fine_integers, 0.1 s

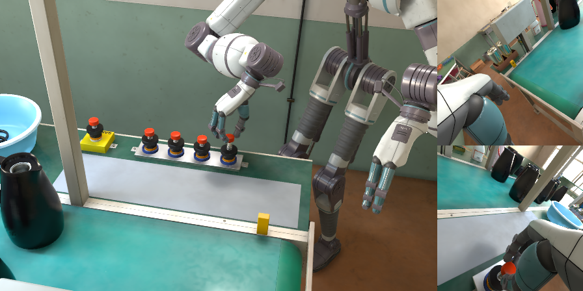R 526 11 114, 0 1 -100, 96 -27 -1, 23, tips 21 37 153, 34 79 154, 9 81 155. L 517 522 251, 0 0 -100, -94 -34 0, 119, tips 21 14 152, 30 -130 154, 6 -130 154. Base. Camera 1368 933 992, -53 -61 -59, -77 64 3
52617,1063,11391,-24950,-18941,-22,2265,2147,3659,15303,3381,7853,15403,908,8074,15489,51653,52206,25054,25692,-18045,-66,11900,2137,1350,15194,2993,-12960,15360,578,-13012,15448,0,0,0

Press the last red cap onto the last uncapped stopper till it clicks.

52569,976,11091,-24950,-18939,-23,760,2223,4398,15159,3372,7601,15360,908,7575,15289,51648,52194,25056,25693,-18046,-67,11900,2134,1348,15195,2994,-12956,15361,578,-13006,15449,-4,-9,3
